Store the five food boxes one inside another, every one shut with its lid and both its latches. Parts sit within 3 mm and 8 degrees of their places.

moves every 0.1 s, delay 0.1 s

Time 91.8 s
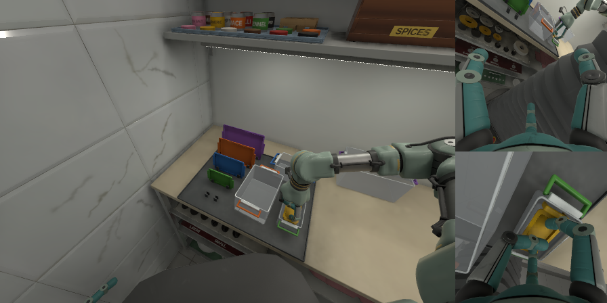C542 R557646333500600500589500454043t500521619i527520643m473520643e616559308 L439631260569532564544410498142t500582647i571459647m429459647e413602155

hold
hold
Ri494492503m506492503
Ri495490503m505490503
hold
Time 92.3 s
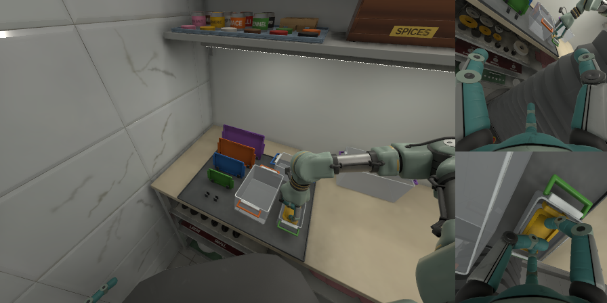C542 R557646333500600500589500454040t500521619i526516645m473517646e616559308 L439631261569532564544410498142t500582647i571459647m429459647e413602155

Rm503496501
Ri500498502m500499502
Ri498496501m503495501
Ri497495500m503493500
Ri497495500m504493500
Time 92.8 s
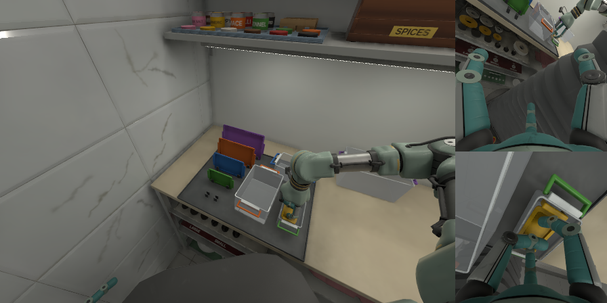C542 R557646333500600500589500454030t500521620i522508647m478509648e616559309 L439631261569532564544410498142t500582647i571459647m429459647e413602155

Ri499497501m501497501
Ri501499501m499500502
Ri503500501m497502502
Ri504500501m496502502
Rm494502502
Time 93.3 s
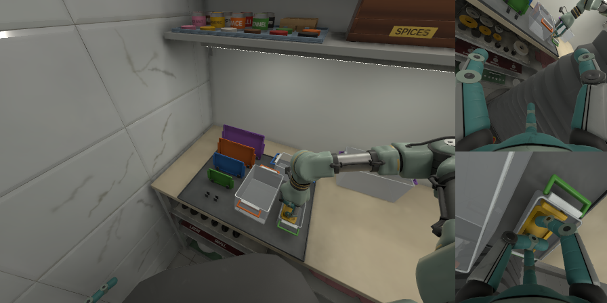C542 R557646334500600500589500454025t500521620i520505648m481505648e616559309 L439631261569532564544410498142t500582647i571459647m429459647e413602155

hold
R500498499
R500491498
R500482498
R500472499m498500501
R500468499
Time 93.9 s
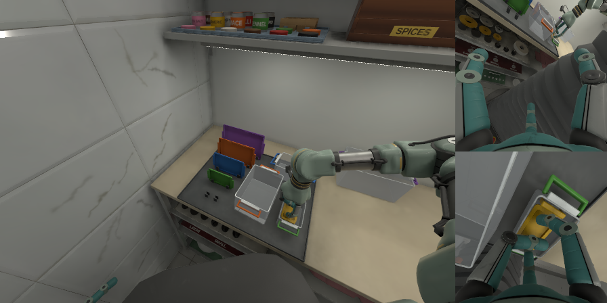C542 R557643333500600500589500454031t500521619i523505649m475507650e616558308 L439631260569533564544410498142t500582647i571459647m429459647e413602155

R500471499
R500478499
R500487499
hold
R500497499
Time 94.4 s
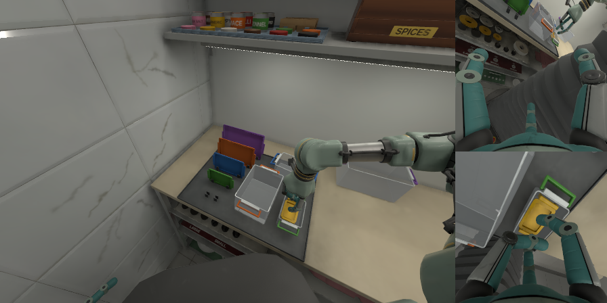C542 R557634333500600500589500454031t500521619i523505649m475506650e618553307 L439631261569532564544410498142t500582647i571459647m429459647e413602155

hold
hold
R499504499500501499500
R499509499500502499500
R499510499
